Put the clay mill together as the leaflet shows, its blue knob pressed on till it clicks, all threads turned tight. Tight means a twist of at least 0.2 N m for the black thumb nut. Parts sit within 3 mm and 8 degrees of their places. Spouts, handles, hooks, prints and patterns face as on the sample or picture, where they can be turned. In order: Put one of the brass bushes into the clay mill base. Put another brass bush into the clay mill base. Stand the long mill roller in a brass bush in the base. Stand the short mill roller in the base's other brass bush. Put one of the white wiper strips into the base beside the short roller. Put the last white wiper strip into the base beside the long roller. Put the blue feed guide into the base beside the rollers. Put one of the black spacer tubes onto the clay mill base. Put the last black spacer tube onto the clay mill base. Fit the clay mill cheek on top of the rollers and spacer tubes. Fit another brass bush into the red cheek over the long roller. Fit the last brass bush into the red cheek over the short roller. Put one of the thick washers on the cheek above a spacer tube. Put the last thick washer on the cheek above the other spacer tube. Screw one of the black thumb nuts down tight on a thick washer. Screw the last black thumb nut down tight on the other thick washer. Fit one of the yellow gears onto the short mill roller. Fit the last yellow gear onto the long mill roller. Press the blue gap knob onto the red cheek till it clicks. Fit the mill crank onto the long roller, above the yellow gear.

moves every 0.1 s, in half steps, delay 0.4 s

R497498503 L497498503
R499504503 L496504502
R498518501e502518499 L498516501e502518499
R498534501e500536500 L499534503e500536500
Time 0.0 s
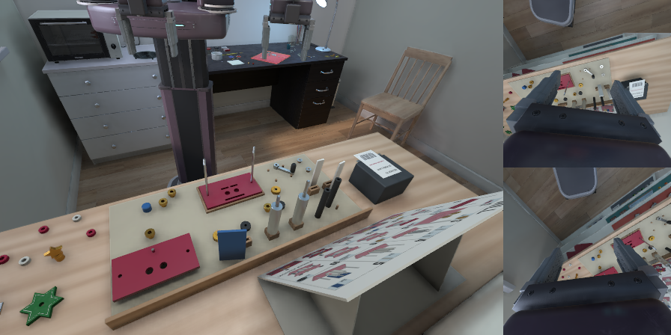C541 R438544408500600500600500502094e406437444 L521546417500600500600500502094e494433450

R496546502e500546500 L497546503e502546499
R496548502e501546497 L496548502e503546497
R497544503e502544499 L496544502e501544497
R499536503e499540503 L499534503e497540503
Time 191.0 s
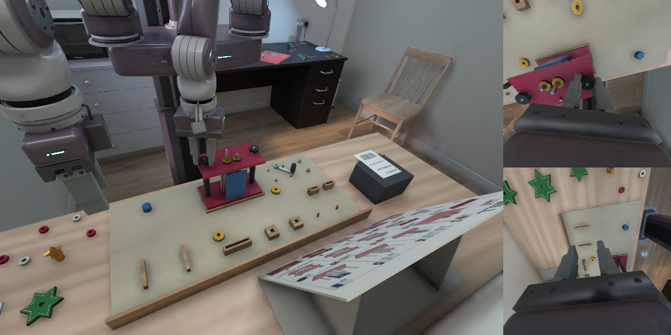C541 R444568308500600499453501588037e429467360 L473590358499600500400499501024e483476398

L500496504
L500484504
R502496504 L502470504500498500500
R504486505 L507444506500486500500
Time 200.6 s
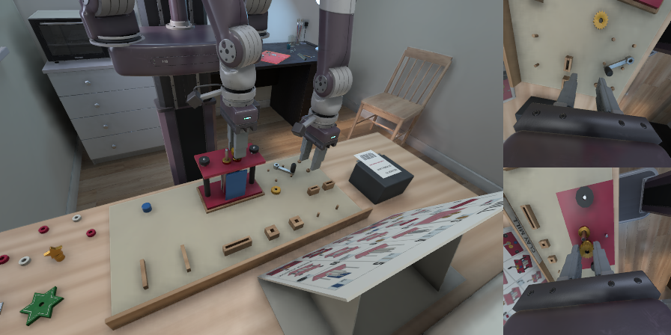C541 R493585363500600500456500590025e460472386 L543604378500600500450500587037e530482402

hold
hold
R497506503500500500512
hold
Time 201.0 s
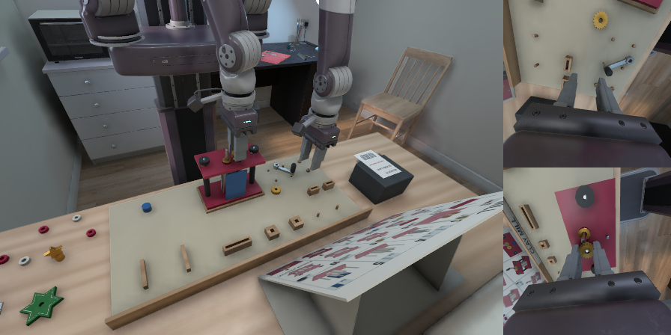C541 R493588363500600500456501590025e460473386 L543604378500600500450500587037e530482402

hold
hold
R496494502
R496486502
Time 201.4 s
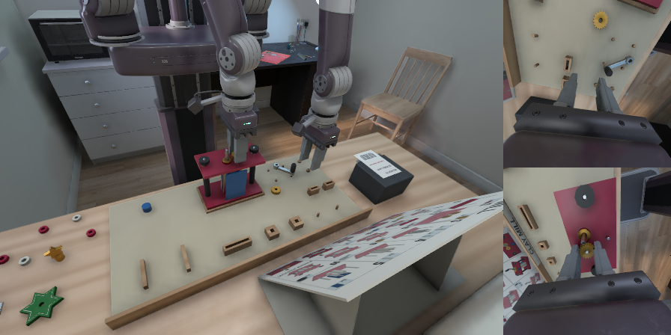C541 R493589364500600500456500590037e461474385 L543604378500600500450500587037e530482402

R496474500
R490452498500502500500 L494488501
R480436494500506500500 L485482496
R453442488500512500500 L460488485
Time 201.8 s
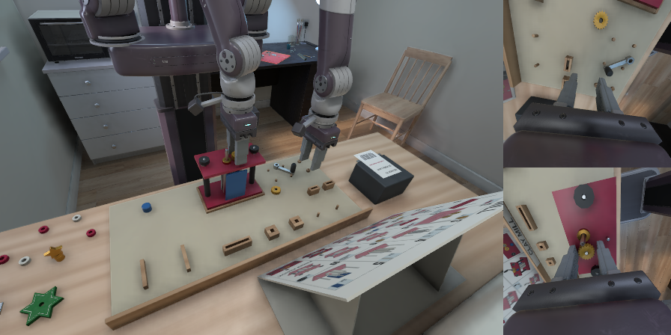C541 R493589364500600500456500590037e461474385 L543604378500600500450500587037e530482402

R426464480500518500500 L437504471
R410498474501522502500 L422524462
R409526472501524502500 L420538461
R411542471501524502500 L434548468
